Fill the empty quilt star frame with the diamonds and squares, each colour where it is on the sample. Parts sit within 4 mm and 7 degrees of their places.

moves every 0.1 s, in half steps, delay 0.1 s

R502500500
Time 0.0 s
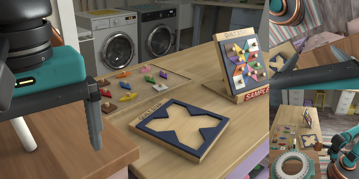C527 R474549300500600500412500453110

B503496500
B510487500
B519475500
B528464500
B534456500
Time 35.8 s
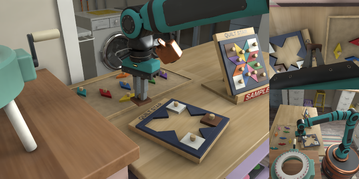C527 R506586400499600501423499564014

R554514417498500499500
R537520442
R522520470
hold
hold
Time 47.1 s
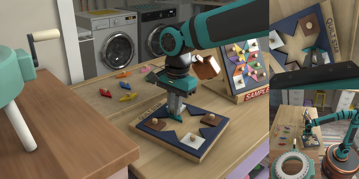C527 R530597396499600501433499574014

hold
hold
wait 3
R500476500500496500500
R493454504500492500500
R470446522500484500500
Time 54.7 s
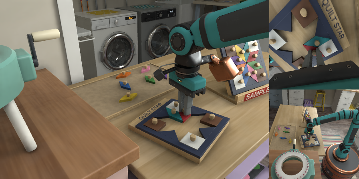C527 R538597396502600501454500589014

R502502501
hold
hold
R502502500500500500515
hold
hold
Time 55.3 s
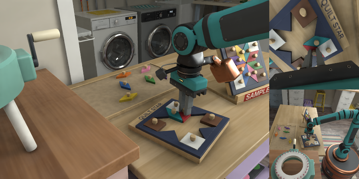C527 R538597396500600500454499589024

hold
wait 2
R498476500500498500500
R492452508500496500500
R469444532500490500500
R444456559500486500500
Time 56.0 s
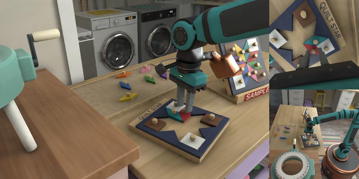C527 R537590398500600501452499588029

R419478583500484500500
R410492594500484500500
R411498602500484500500
R419500608500482500500
R434502619500482502500
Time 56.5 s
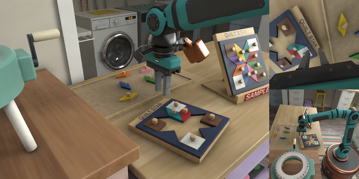C527 R519587418501600500442500581029

R450502625500482502500
R472502632500484502500
R489500634502484501500
R506502636502484501500
R518502635502484501500
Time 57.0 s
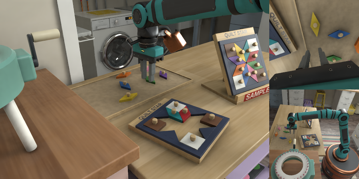C527 R512587443500600500433500574029

R523508628500484500500
R524516616500484500500
R516530585502486500500
R510540549502488501500
R505532519
